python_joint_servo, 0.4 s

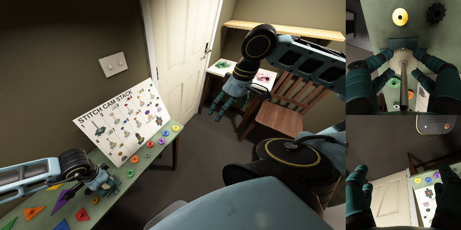R joints 63 111 -40 133 114 -101 -62, 283 -381 304, 0 0 -100, 0 100 0, 112, tips 19 -66 131, 19 66 131, -19 66 131, -19 -66 131. L joints 102 38 -128 120 -97 58 98, 372 137 49, 0 -1 -100, 95 31 0, 30, tips 19 23 130, 19 -23 131, -19 -23 131, -19 22 131. Torso joints 731. Base. Camera 121 -42 611, 58 -35 -74, -52 -85 0
right.servo_j([1.097, 1.939, -0.694, 2.319, 1.992, -1.762, -1.077])
right.gripper.move(0.112)
right.move_thumb(0.019, -0.066, 0.131)
right.move_index(0.019, 0.066, 0.131)
right.move_middle(-0.019, 0.066, 0.131)
right.move_ring(-0.019, -0.066, 0.131)
left.servo_j([1.788, 0.666, -2.241, 2.091, -1.693, 1.018, 1.718])
left.gripper.move(0.030)
left.move_thumb(0.019, 0.023, 0.130)
left.move_index(0.019, -0.023, 0.131)
left.move_middle(-0.019, -0.023, 0.131)
left.move_ring(-0.019, 0.022, 0.131)
torso.move(0.731)
base.move(0.000, 0.000, 0.000)

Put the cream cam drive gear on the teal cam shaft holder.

right.servo_j([1.096, 1.937, -0.693, 2.318, 1.991, -1.763, -1.076])
left.servo_j([1.788, 0.666, -2.241, 2.091, -1.691, 1.018, 1.718])
left.gripper.move(0.106)
left.move_thumb(0.019, 0.064, 0.132)
left.move_index(0.019, -0.062, 0.132)
left.move_middle(-0.019, -0.062, 0.132)
left.move_ring(-0.019, 0.065, 0.131)
